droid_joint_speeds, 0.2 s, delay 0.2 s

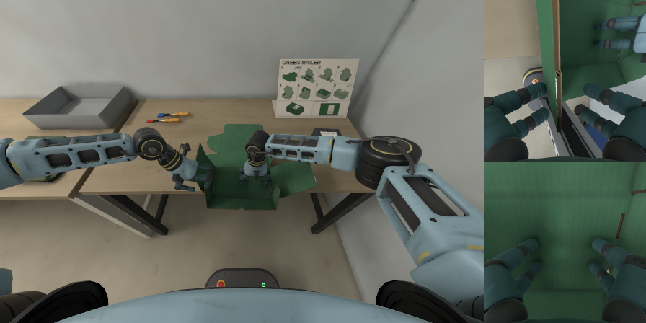R joints 78 19 -103 80 -99 72 -25, 483 -50 15, 0 0 -100, -2 -100 0, 70, tips 19 -43 128, 19 43 129, -19 43 129, -19 -43 129. L joints 99 59 -115 118 -78 52 -40, 405 135 117, -1 -42 -91, -2 -91 42, 40, tips 19 28 112, 19 -28 112, -19 -28 112, -19 28 112. Torso joints 710. Base. Head 0 52. Camera 127 1 603, 62 0 -79, 0 -100 0

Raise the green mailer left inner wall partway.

[0.00, 0.00, 0.00, 0.00, 0.00, 0.00, 0.01, 0.39, 0.000, 0.000, 0.000, 0.000, 0.000, 0.000, 0.000, 0.000, 0.000, 0.000, 0.000, 0.000, -0.02, 0.37, -0.02, 0.04, 0.06, 0.10, -0.36, 0.64, 0.000, 0.000, 0.000, 0.000, 0.000, 0.000, 0.000, 0.000, 0.000, 0.000, 0.000, 0.000, 0.000, 0.000, 0.000, 0.00, 0.00, 0.00]
